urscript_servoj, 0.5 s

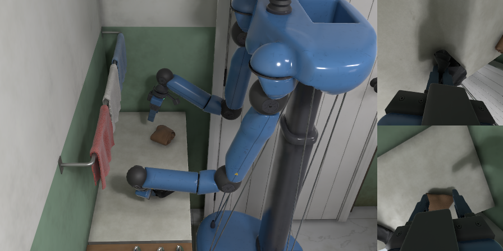R joints 18 -1 118 1 -101 -3, 452 -333 892, 26 -7 -96, -26 -97 0, 60. L joints -5 9 86 31 -103 -13, 445 71 806, -20 -48 -85, -33 -79 52, 13. Torso joints 698. Base. Camera 364 1187 2014, -4 -79 -62, -100 4 2
servoj([0.3115, -0.0237, 2.0548, 0.0092, -1.7573, -0.0469]) # right
rq_move(92) # right
servoj([-0.0895, 0.1504, 1.4976, 0.5344, -1.7925, -0.2245]) # left
rq_move(221) # left
set_torso([0.698])
set_base([0.000, 0.000, 0.0000])

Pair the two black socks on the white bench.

servoj([-0.0455, 0.1127, 1.5949, 0.4516, -1.8047, -0.1702]) # left
rq_move(231) # left
set_base([0.000, 0.000, -0.0002])
